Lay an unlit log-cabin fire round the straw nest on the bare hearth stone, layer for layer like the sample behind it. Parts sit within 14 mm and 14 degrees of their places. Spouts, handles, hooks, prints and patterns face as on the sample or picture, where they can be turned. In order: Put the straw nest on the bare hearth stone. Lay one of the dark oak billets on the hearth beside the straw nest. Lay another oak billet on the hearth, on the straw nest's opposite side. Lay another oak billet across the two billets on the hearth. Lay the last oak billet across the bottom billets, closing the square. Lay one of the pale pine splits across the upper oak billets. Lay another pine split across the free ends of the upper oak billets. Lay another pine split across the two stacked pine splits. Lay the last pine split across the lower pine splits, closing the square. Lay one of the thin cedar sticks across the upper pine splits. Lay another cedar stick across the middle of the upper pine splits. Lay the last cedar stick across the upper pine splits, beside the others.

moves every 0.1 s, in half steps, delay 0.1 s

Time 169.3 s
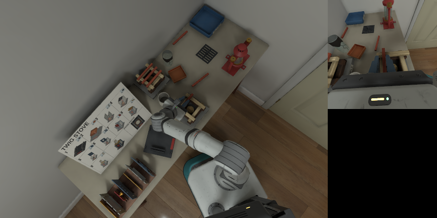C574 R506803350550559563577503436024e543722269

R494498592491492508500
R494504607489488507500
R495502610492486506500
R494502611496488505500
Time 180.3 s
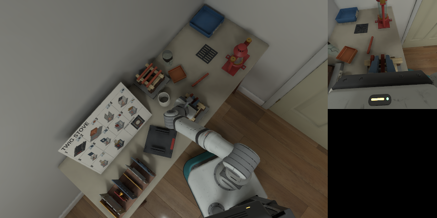C574 R519808350549563560576501436019e550721266

R502454513505502506500
R507440530508506513500
R517454558508512513500
R525482581504516508500
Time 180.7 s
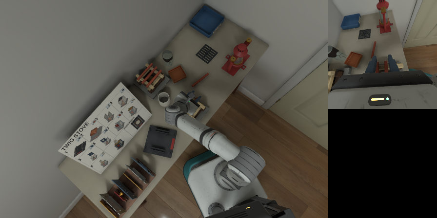C574 R520798355547564561574509433033e554720263

R525516594499516502500
R526536590496514499500
R526556584492512498500
R525570579489510496500
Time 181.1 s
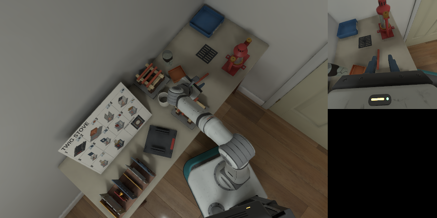C574 R526802374553566554566508425033e547722274

R523572572489506496500
R520564563492504498500
R513542540496502499500
R506522521498500499500
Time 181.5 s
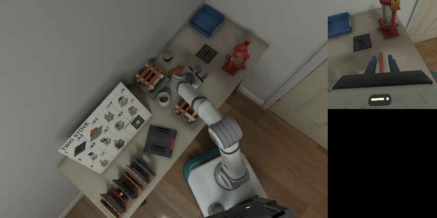C574 R531816389557568546562501422033e539729292

R501508509
hold
hold
hold
R500500500
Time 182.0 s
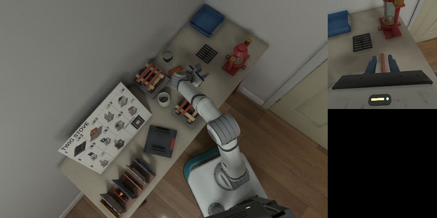C574 R531818390557568546562501422033e538731295

hold
R502506501
R505514504
R508530507
R514546509500500500490
R516552509
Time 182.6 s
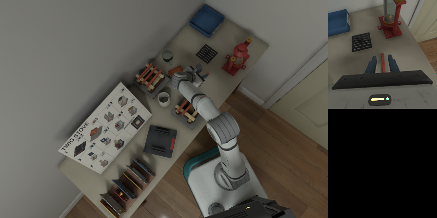C574 R532822391557568546562501422033e538731297

R514548509
R510540507
R508530507
R505518504
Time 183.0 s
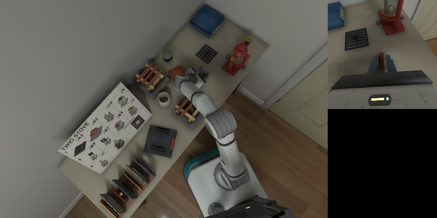C574 R535832393557568546562501422023e536734302

R501508503
R500502500
hold
R500500500500500500484
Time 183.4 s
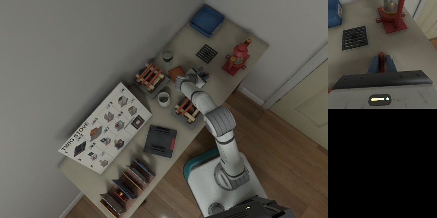C574 R536835394557569546562501422023e536736304

R500500500
hold
hold
hold
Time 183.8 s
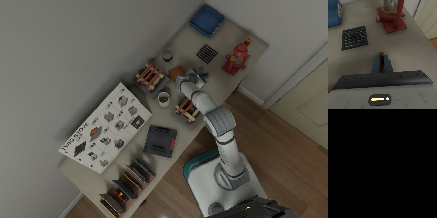C574 R536835394557568546562501422010e536736304

hold
R500498500500500500496
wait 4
R500492500
R500478500
R501452498
R499428496
